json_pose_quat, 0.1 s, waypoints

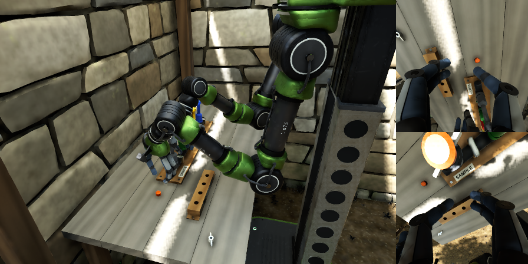R 432 138 950, -1 -1 -100, -49 -87 1, 30, tips 0 -24 145, 12 23 147, -12 23 147. L 460 299 947, -1 0 -100, 95 -30 -1, 43, tips 0 30 146, 12 -29 147, -12 -29 147. Base. Camera 133 889 1476, 27 -83 -50, -96 -28 -5
{"right": {"position": [0.432, 0.138, 0.950], "rotation": [0.006, 0.968, -0.251, -0.003], "gripper": 0.030, "thumb": [0.000, -0.024, 0.145], "index": [0.012, 0.023, 0.147], "middle": [-0.012, 0.023, 0.147]}, "left": {"position": [0.460, 0.299, 0.947], "rotation": [0.003, -0.807, -0.590, 0.002], "gripper": 0.043, "thumb": [0.000, 0.030, 0.146], "index": [0.012, -0.029, 0.147], "middle": [-0.012, -0.029, 0.147]}, "base": [0.000, 0.000, 0.000]}

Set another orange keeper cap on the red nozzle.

{"right": {"position": [0.459, 0.196, 0.931], "rotation": [0.003, 0.972, -0.234, 0.000], "index": [0.012, 0.023, 0.146], "middle": [-0.012, 0.023, 0.146]}, "left": {"position": [0.403, 0.335, 0.922], "rotation": [0.003, -0.786, -0.618, 0.003], "thumb": [0.000, 0.031, 0.145]}}
